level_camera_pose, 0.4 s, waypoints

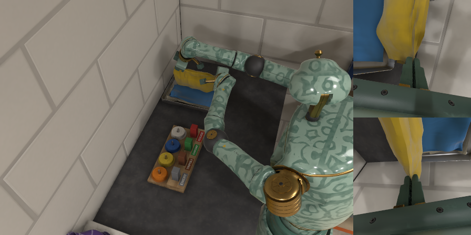R -47 1054 1208, -30 88 37, -34 26 -90, 2. L 142 1057 1133, -5 59 81, 22 -78 58, 2. Base. Camera 1987, -4 77 64, 100 5 0
R488763552470588537466526410002 L535764533495559581522422558002 B500500500

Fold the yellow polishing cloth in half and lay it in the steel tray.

R485770545471586541467532411000 L533770526494562578523425562000
